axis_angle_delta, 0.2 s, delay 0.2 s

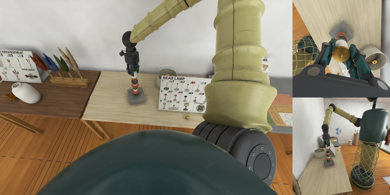R 719 -280 324, 0 0 -100, 36 -93 0, 40. Base. Head -30 55. Camera 113 -36 918, 50 -29 -82, -50 -87 0

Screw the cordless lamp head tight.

position: -0.2 0.0 0.1; rotation: -0.01 0.00 -1.00 49.4; gripper: 3.3
base: 0.0 0.0 0.0
head: 0.1 -0.1
